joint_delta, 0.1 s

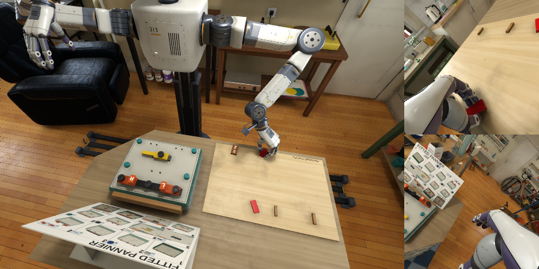R joints 113 69 -67 128 -88 101 -122, 406 -267 450, 0 0 -100, 100 0 0, 96, tips 15 -12 123, 21 106 124, 4 106 125, -13 107 122, -28 104 102. L joints 80 89 -124 121 24 -69 124, 351 498 23, 1 0 -100, -45 -89 -1, 20, tips 14 -27 125, 24 -62 126, 6 -62 126, -10 -40 66, -21 -39 59. Torso joints 788. Base. Camera 889 315 772, -61 -13 -78, -21 98 -1

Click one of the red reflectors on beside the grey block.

R501495499498499502502500 L497495497495496499506485t502488497i499503498m500503498r500500497l500500498 B500500500
